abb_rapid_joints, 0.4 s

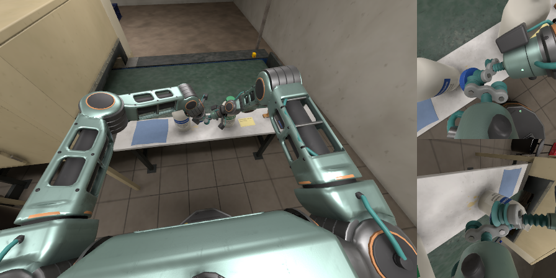R joints 103 -2 -4 71 -49 -2 7, 670 -64 137, 30 70 -64, -30 71 64, 40. L joints 93 3 73 74 53 11 112, 641 -51 161, 41 -23 -88, -71 -69 -15, 40. Torso joints 720. Camera 120 -9 748, 55 -7 -83, -13 -99 0
T_ROB_R: MoveAbsJ [102.9,-1.6,-4.2,71.4,-48.5,-2.4,6.7], vmax, fine, tool0;
T_ROB_R: g_MoveTo 40.0;
T_ROB_L: MoveAbsJ [92.5,3.1,72.8,73.6,53.4,11.5,112.3], vmax, fine, tool0;
T_ROB_L: g_MoveTo 40.0;
Set_torso [719.9];

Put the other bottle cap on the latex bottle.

T_ROB_R: MoveAbsJ [102.4,-1.9,-3.9,70.7,-48.2,-2.4,7.0], vmax, fine, tool0;
T_ROB_R: g_MoveTo 0.0;
